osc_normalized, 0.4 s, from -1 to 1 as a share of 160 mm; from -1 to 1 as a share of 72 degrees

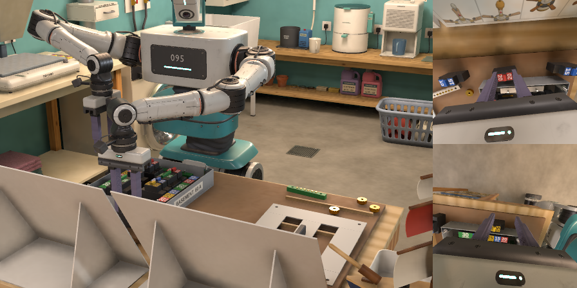R 353 -143 112, 0 0 -100, -100 0 0, 58. L 603 115 64, 0 0 -100, 8 -100 0, 41. Base. Camera 1746 979 749, -83 -44 -34, -46 89 -1

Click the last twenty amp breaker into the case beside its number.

[0.000, 0.000, 0.000, 0.000, 0.000, 0.000, 0.09, -0.014, 0.001, 0.370, 0.000, 0.000, 0.000, 0.51, 0.000, 0.000, 0.000]
